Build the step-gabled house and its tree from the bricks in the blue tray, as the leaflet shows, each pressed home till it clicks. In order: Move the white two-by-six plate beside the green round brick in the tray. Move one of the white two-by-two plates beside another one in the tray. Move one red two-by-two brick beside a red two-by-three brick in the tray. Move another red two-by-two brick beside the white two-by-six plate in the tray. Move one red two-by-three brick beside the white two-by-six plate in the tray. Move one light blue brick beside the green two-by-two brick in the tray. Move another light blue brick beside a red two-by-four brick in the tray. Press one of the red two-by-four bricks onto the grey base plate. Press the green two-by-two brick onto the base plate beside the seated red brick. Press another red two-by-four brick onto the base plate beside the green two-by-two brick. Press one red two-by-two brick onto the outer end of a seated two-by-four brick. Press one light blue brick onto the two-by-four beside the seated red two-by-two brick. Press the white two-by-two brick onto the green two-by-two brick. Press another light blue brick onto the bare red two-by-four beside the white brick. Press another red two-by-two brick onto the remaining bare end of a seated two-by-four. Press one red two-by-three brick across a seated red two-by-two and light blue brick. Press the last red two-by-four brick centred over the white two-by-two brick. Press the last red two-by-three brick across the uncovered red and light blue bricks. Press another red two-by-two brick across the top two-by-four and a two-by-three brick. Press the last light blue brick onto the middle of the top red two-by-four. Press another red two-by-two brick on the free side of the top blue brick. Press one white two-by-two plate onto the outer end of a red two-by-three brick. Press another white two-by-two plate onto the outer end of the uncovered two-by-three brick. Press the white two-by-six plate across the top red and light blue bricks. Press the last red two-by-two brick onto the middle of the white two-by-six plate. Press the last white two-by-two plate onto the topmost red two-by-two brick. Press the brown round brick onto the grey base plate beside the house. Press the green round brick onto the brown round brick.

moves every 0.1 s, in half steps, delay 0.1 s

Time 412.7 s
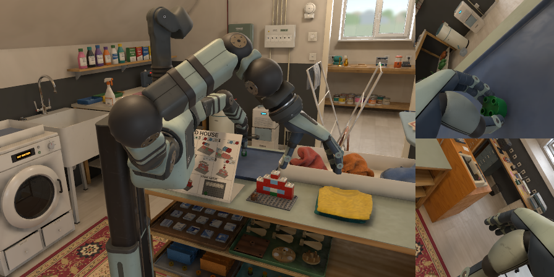C518 R549567400499600500599501489081t513490603i518589604m503590605r489590602e468539384 L548664686501600500490500401025t513480604i521443605m505442605r492466548e514574614

L511426454500490500500
L516426430500488500500
L518438410500488500500t503482495r500499500
L518454400500488500500
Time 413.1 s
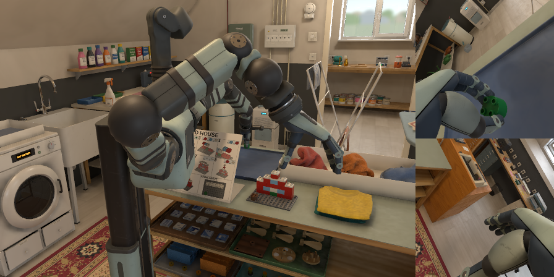C518 R549567400499600500599501489081t513490603i518589604m503590605r489590602e468539384 L551649673501600500498500400025t513480604i521443605m505442605r492465547e514556609

L517468394499490502500
L517478391499490502500
L513486389500488500500
L510490387500488500500
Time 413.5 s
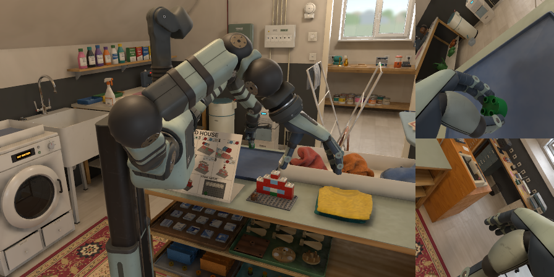C518 R549567400499600500599501489081t513490603i518589604m503590605r489590602e468539384 L555643650501600500506500400025t513480604i521443605m505443605r492464547e517545600

L507494384497488500500
L503498386497488500500e522480459
L500500387500488500500e523482458
L497500387500488500500
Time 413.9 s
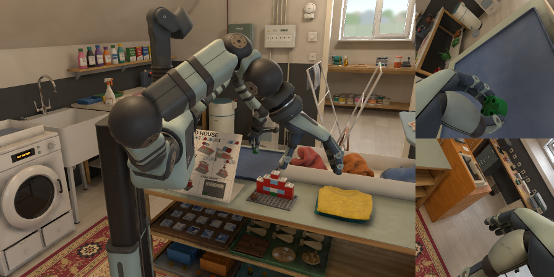C518 R549567400499600500599501489081t513490603i518589604m503590605r489590602e468539384 L556642625502600500514500401025t513480604i521443605m505443605r492464547e522541591

L495502388500490500500
L492502388500490500500
L489502389497488500500
L485502388497488500500
